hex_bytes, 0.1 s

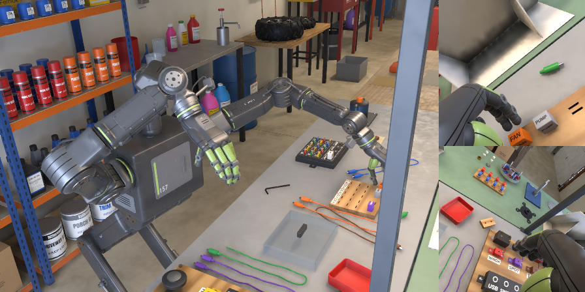R -34 491 893, 0 100 0, 76 0 -65, 96, tips 15 -12 123, 21 106 124, 4 106 125, -13 107 122, -28 104 102. L 498 770 1250, 3 100 -1, -85 3 53, 26, tips 15 -26 124, 24 -67 125, 7 -68 125, -10 -40 66, -22 -40 59. Base. Camera 1676, -2 44 90, 100 5 0

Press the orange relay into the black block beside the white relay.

8008008008008008000008008008008008008008008008008008008008008008007FD7FC810800800800BB3800800800800800800800800800800800800800800800800800800
